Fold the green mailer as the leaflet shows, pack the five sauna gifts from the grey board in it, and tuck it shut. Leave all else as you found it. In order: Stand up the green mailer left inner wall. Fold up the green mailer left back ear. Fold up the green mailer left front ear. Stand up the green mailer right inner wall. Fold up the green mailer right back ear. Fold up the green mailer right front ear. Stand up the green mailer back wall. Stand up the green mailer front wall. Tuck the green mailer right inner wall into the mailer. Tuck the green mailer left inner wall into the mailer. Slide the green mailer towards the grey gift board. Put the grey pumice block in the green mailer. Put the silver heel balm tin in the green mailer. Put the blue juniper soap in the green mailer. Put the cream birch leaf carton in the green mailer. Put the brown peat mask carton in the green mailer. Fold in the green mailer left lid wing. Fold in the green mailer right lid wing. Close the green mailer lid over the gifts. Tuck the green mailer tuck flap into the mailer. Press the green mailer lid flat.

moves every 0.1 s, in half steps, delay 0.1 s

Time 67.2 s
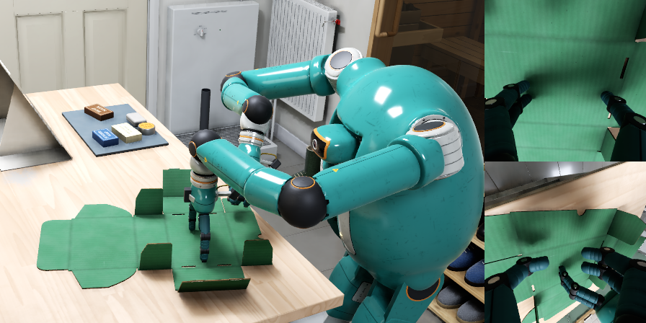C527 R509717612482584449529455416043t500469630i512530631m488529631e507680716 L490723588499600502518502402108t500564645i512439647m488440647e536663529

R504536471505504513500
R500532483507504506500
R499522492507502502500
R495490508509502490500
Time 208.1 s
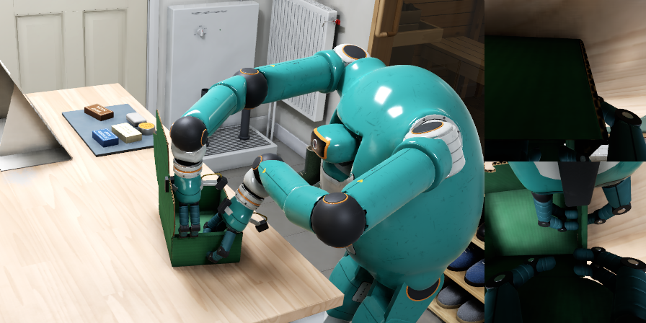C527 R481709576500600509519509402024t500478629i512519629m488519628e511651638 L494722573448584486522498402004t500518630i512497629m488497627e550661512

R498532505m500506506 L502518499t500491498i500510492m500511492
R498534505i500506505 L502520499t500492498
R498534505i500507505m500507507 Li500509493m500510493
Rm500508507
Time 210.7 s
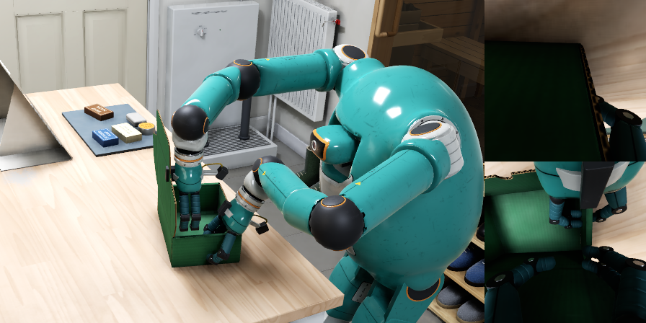C527 R480703579499600508519508402037t500478629i512532636m488532638e507647645 L494724573448584487522498402004t500519631i512497630m488498628e550662512

R498500608515502505500m500490493e467490589
R498502608515502505500e474488585
R499504605517502504500i500498499m500497498e479492581
R499512605518500502500e484498577
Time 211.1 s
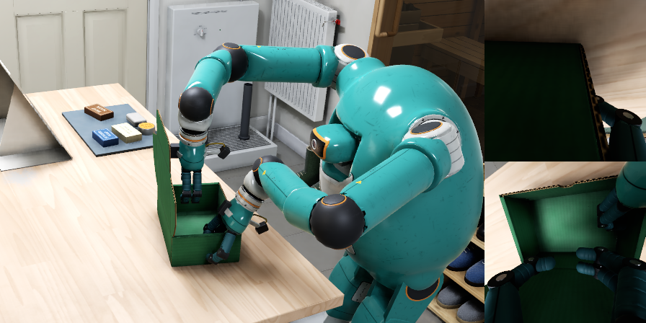C527 R479700601494598517517518403027t500478629i512522631m488522631e499643664 L494723573448584487521498402004t500519631i512497630m488498628e550662512

R499512605518500504500i500499500e491482574
R498510603517502504500e499470571
R500510590514502503500e500480562
R501508572511500502500
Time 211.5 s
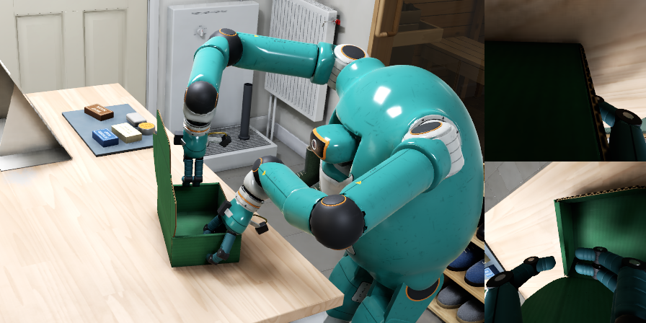C527 R479701622490596528516529406026t500478629i512521631m488521631e497639681 L494724573448584487522498402004t500519631i512497630m488498628e550662512

R500508540509500501500 Lt500484492m500514489
hold
R500504500
hold
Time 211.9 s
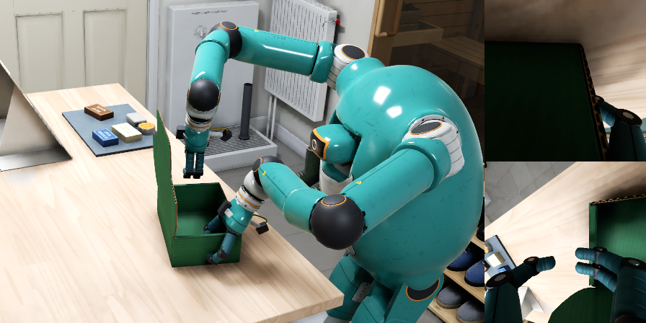C527 R479702635488593534515536408026t500478629i512521630m488521631e497638688 L494724573448584486522498402004t500519631i512497630m488498628e550662512

R500506500
R495520498499496498500
R492532496499492498500
R494530496500494500500 Lm500514488
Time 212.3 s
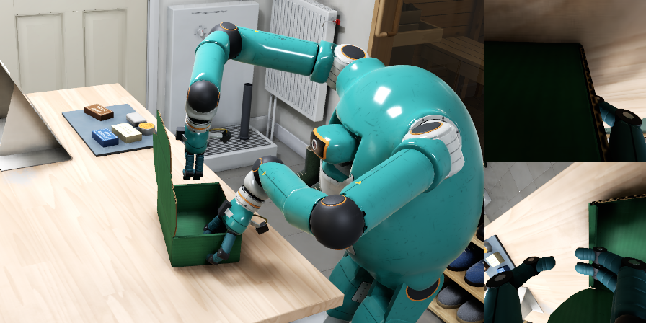C527 R479703635488593534516536408026t500478629i512521630m488521631e497639687 L494724573448584486522498402004t500519631i512497630m488498628e550662512

R497522497500496500500
R497520499
R499520503
R499524503
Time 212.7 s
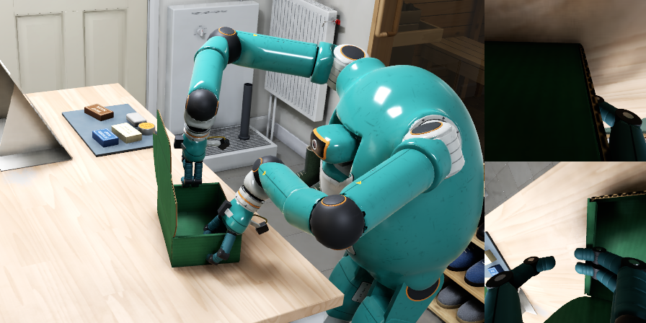C527 R478708634487593534519536409025t500478629i512520630m488521631e496641687 L494724573448584486522498402004t500519631i512497630m488498628e550662512

R500528504i500503503
R498528507i500505504m500503502
Ri500507505m500505503 Lm500515487
Ri500508506m500506504
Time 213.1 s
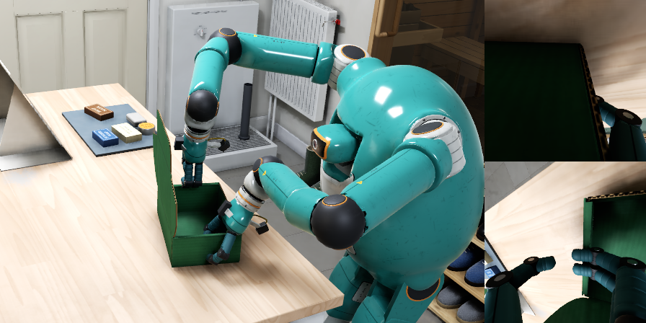C527 R478709633487594532520534408022t500478629i512516627m488517628e496642687 L494724573448584487522498402004t500519631i512497630m488498628e550662512

Ri500509507
Ri500510508m500507505 Lt500485493
R498528507i500511508m500508505
R498532507i500511508m500508505
R498536507i500512508m500509505
R499538509i500514509
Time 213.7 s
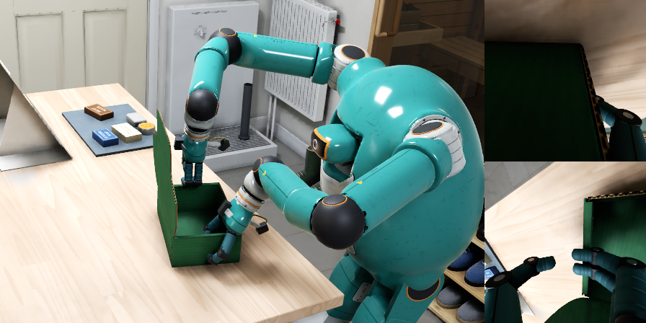C527 R478709633487594531520533407022t500478629i512516628m488517629e496642688 L494724573448584486522498402004t500519631i512497629m488498628e550662512

R496502500500500500500t500501500i500514510m500510506 L496502500
Ri500515510 Lt500484493m500515486
Ri500513508 Lt500485494
hold
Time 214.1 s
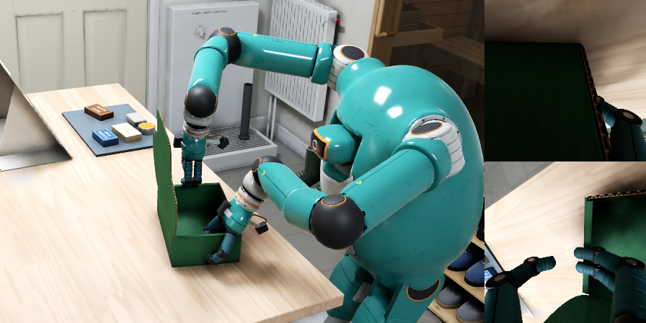C527 R478708633488595528520530407025t500478629i512520632m488522632e496642689 L494724573448585486522497402004t500519631i512498629m488498628e550662512

Ri500511505m500504502
R497508499m500503501
R499494498i500510504m500502501
R499476503500500500500i500510503m500501500
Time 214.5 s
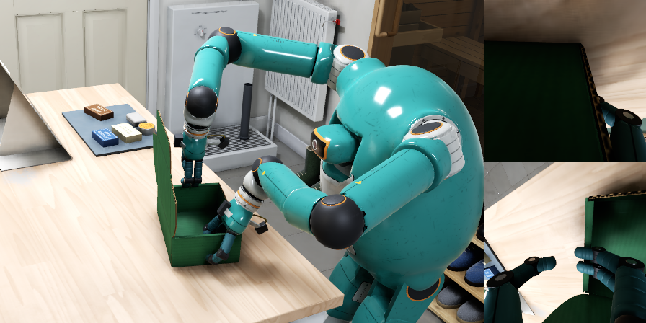C527 R478707633488595529520531407026t500479629i512521633m488523633e496642689 L494724573448584486522497402004t500519631i512498629m488498628e550662512

R503472518489500498500i500506501m500497498 L500496500
R506478538475500496500i500496496m500495497 L500490500
R508486550471498496500i500491495 L501488502
R508486550469498497500i500491495 L501488502t500484493m500515485
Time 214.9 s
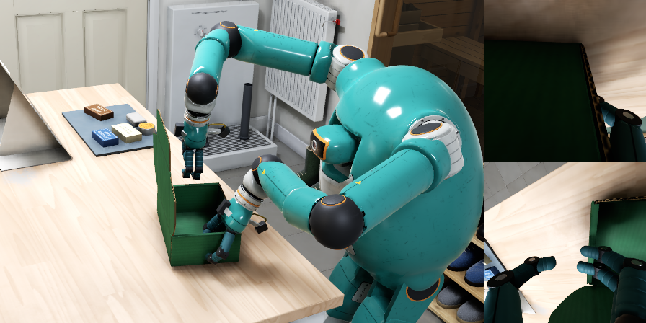C527 R478703635488597523520525405030t500479629i512529636m488523633e497640698 L494723572448584486522498402004t500519631i512498629m488498628e550661512

R509486546468498495500 L500488500
R509488546470498494500 L499488498
R509488546470498494500 L500488500
R507488542471498496500 L500488500
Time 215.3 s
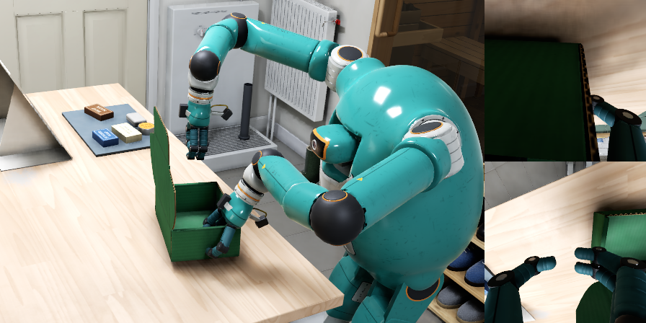C527 R480699647491600497523499403024t500479629i512520631m488520631e504640721 L493719573448584486522497402004t500519631i512498629m488498628e550660512

R504494526482500498500
R502500510495500498500 L502500499
hold
hold
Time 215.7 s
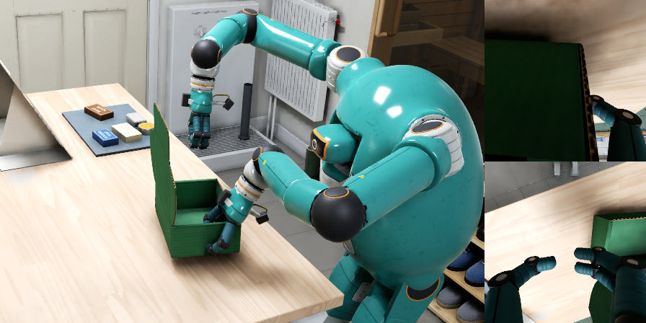C527 R481697653493598483523485404024t500479629i512520631m488520631e511640732 L494718573448584486522497402004t500519631i512498629m488498628e550658512

R500502500500500500500 Lt500485494i500511492m500516484
R500502500
hold
L499502503
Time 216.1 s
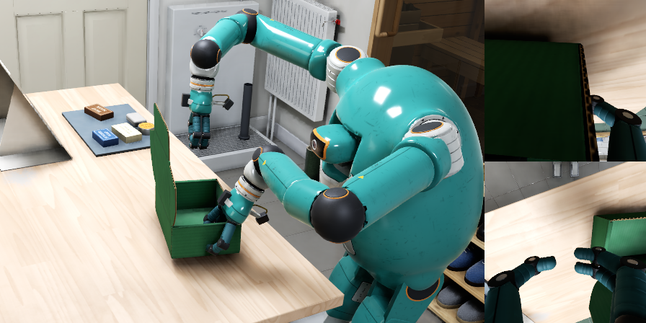C527 R481697652493598483523485404024t500479629i512520631m488520631e511640732 L494718573448584486522497402004t500519631i512498629m488498628e550658512

hold
hold
hold
B500499501
B500494503
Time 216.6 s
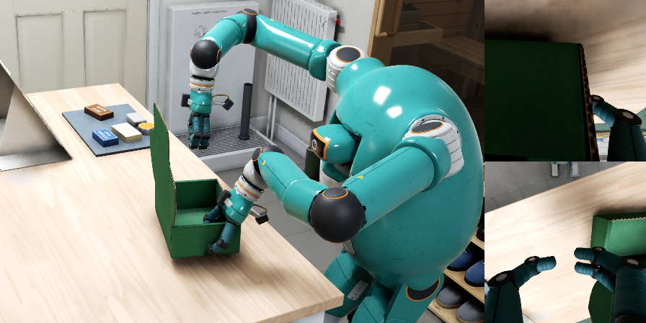C527 R481697652493598483523485404024t500479629i512520631m488520631e511640732 L493718573448584486522497402004t500519631i512498629m488498628e549659512

B500488507
B501482511
B501477514
B501473517
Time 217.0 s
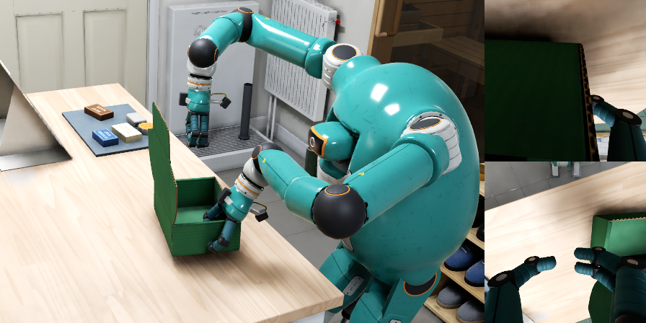C527 R480697654494598483525485404024t500479629i512520631m488520631e508640735 L494718575448584485523497403004t500519631i512498629m488498628e551659515

B501470520
B501467521
B501466521
B501465522
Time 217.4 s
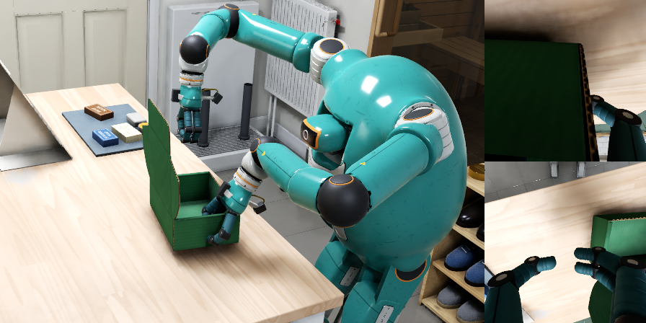C527 R474697661495598482531485406024t500479629i512520631m488520631e498640742 L493718583449584482530497405004t500519631i512498629m488498628e554659525

B501466521
B501468520
B501472518
B501476516
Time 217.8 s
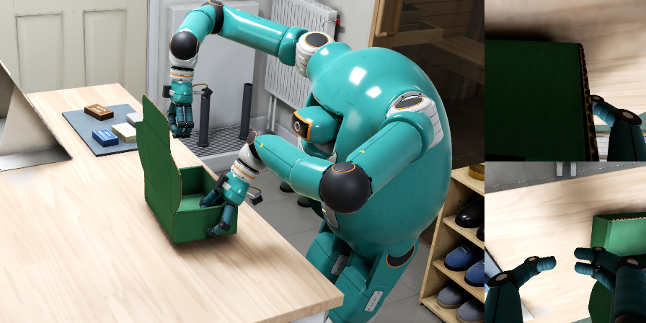C527 R468697667496598482537485409024t500479629i512520631m488520631e487640750 L492718591451584479536497407004t500519631i512498629m488498628e556659537

L501500497 B501480513
B501485510
B500491506
B500496502
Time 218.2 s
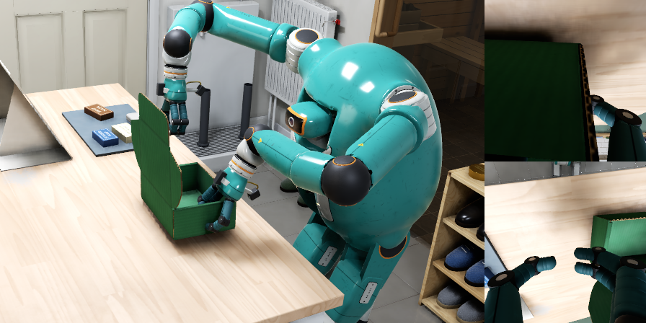C527 R464697670497598482541484410024t500479629i512520631m488520631e480640754 L491718595452584477539497408004t500519631i512498629m488498628e558659544

B500496501
B501492501
B502487503
B502481504
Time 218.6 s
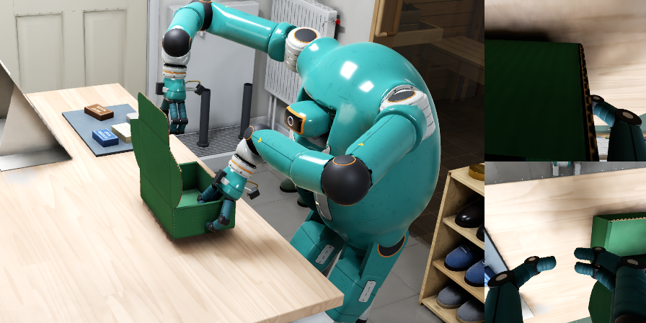C527 R464697671497598482541485410024t500479629i512520631m488520631e478640755 L491718596452584477540497408004t500519631i512498629m488498628e557659546

B503476506
B503472506
B504469507
B504467508
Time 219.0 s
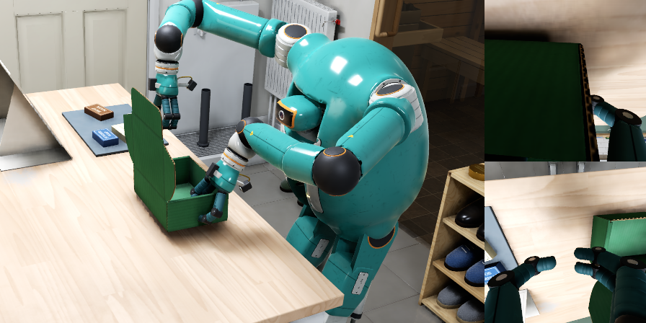C527 R458697679497598482543485411024t500479629i512520631m488520631e472640762 L486718604452584476541497409004t500519631i512498629m488498628e554659554

B504465508
B504464508
B505465508
B505466508
